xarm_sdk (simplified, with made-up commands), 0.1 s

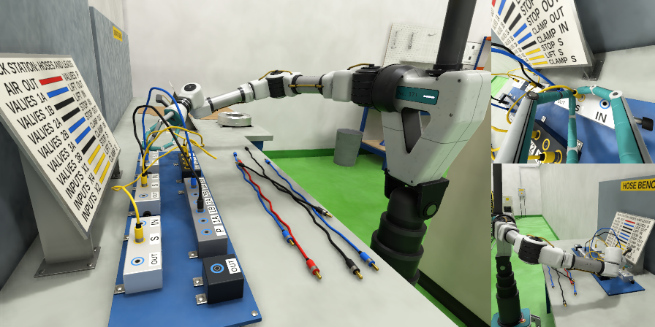R 726 -371 80, 56 66 -51, -1 -61 -79, 5, tips 0 -5 197, 14 7 199, -5 1 196. Base. Camera 682 523 354, -29 -89 -35, -96 29 6
arm.set_servo_cartesian([726.2, -371.3, 79.9, -122.6, -19.6, -28.3])
arm.set_gripper_position(25)
arm.move_thumb(0.0, -5.4, 197.3)
arm.move_index(14.5, 7.4, 199.0)
arm.move_middle(-5.2, 0.7, 196.0)
base.move(0.0, 0.0, 0.0)

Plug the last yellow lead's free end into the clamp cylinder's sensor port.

arm.set_servo_cartesian([724.9, -372.9, 69.5, -123.6, -19.2, -28.0])
arm.set_gripper_position(94)
arm.move_thumb(0.0, 13.6, 189.4)
arm.move_index(-15.9, -5.1, 185.2)
arm.move_middle(14.1, -8.4, 186.2)
base.move(-0.2, 0.0, 0.0)
